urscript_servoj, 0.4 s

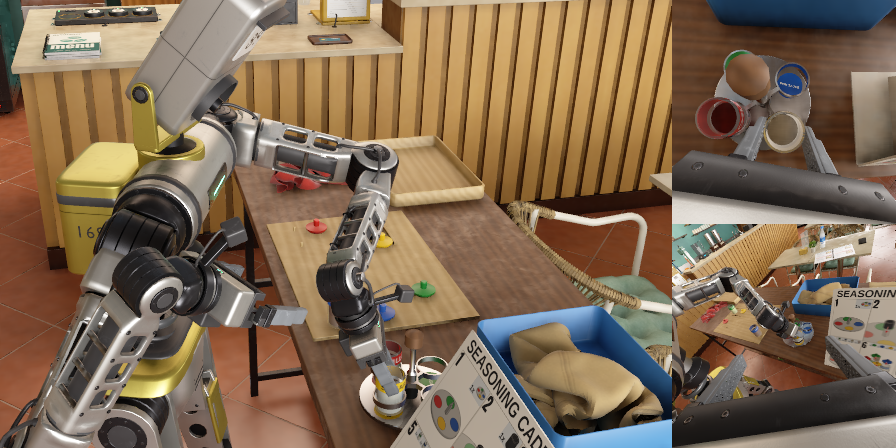R joints -20 48 75 142 -51 92 -10, 235 -266 370, 47 74 -48, 80 -59 -11, 110. L joints 80 5 -106 102 53 -85 -70, 400 -39 79, 42 6 -91, 11 -99 -1, 49. Torso joints 484. Base. Camera 416 -1182 949, -9 89 -46, 99 11 2
servoj([-0.3509, 0.8454, 1.3068, 2.4839, -0.8871, 1.6061, -0.1694]) # right
rq_move(0) # right
servoj([1.3951, 0.0791, -1.8414, 1.7757, 0.9201, -1.4846, -1.2136]) # left
rq_move(141) # left
set_torso([0.484])
set_base([0.000, 0.000, 0.0000])

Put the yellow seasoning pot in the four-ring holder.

servoj([1.3857, 0.0777, -1.8492, 1.7689, 0.9089, -1.4768, -1.2114]) # left
rq_move(164) # left
